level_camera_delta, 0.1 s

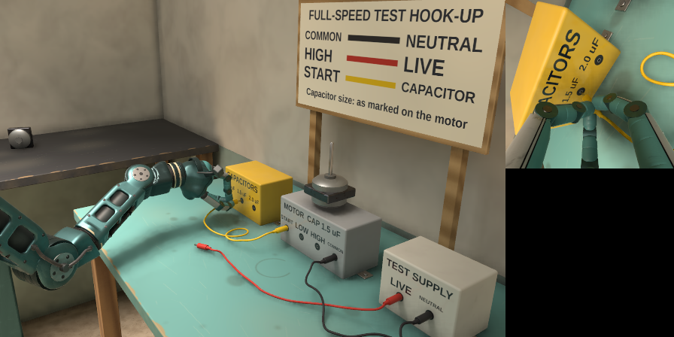R -62 449 1087, 67 63 40, -54 78 -33, 1, tips 0 -2 146, 10 6 151, -11 6 150. Base. Camera 1341, 0 32 95, 100 0 0

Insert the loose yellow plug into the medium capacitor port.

R506500504500500500499t500501499i481492489m518492488 B500500500
